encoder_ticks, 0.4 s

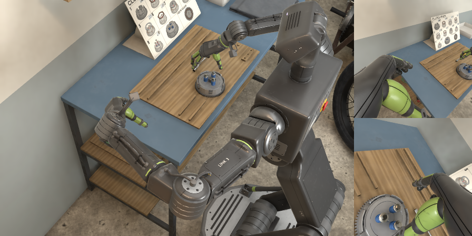R joints 46 64 -59 120 52 -56 25, 448 -219 125, 4 -3 -100, 86 51 2, 96, tips 16 -11 123, 24 105 125, 6 103 126, -10 40 66, -22 39 59. L joints -16 104 19 101 146 -55 -5, 424 306 358, -21 -61 -77, -94 33 -1, 96, tips 15 12 123, 21 -106 124, 4 -106 125, -13 -107 122, -28 -104 102. Torso joints 465. Base. Camera -167 980 1434, 34 -53 -78, -84 -55 1
2572,2775,1375,3418,2641,1410,2332,96,16,-11,123,24,105,125,6,103,126,-10,40,66,-22,39,59,1865,3228,2261,3197,3709,1419,1994,96,15,12,123,21,-106,124,4,-106,125,-13,-107,122,-28,-104,102,465,0,0,2048

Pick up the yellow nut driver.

2566,2795,1383,3402,2672,1437,2318,79,15,-1,124,24,93,126,6,94,126,-10,40,65,-21,39,59,1865,3228,2261,3197,3709,1419,1994,96,15,12,123,21,-106,124,4,-106,125,-13,-107,122,-28,-104,102,465,0,0,2048
